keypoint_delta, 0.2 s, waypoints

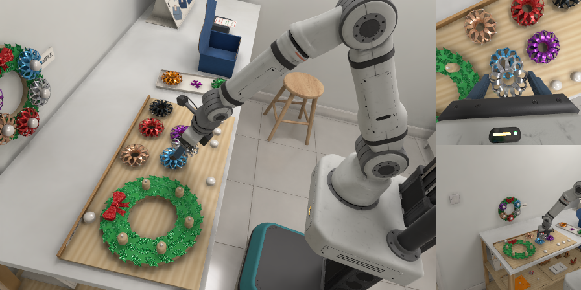R -2 694 643, -32 93 18, 48 0 88, 79. Camera 1591, 11 72 69, 99 -14 0

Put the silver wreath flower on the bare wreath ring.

R500501447505500491488502490
